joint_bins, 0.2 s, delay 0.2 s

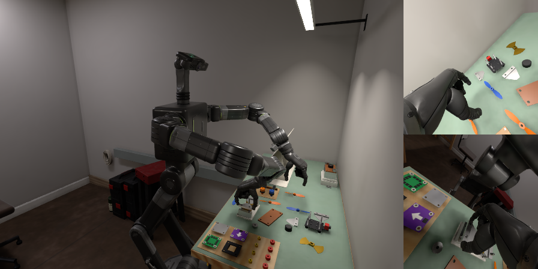R joints 85 25 -109 93 121 -79 -111, 324 -81 918, 0 0 -100, -99 17 0, 37, tips 14 10 124, 15 81 126, 6 44 67, -10 41 59, -22 41 54. L joints 91 37 -106 100 56 -51 59, 530 103 983, 0 0 -100, -94 34 0, 44, tips 15 -6 124, 15 -87 126, 6 -44 74, -10 -40 66, -21 -39 59. Torso joints 380. Base. Camera 437 -945 1463, -34 91 -25, 94 35 0

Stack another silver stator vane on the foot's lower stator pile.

126 128 128 126 127 129 127 59 129 127 128 128 127 127 128 128 128 128 128 128 128 128 128 128 128 128 128 128 128 128 115 128 128 128 128 128 128 128 128 128 128 128 128 128 128 128 128 128 128 128
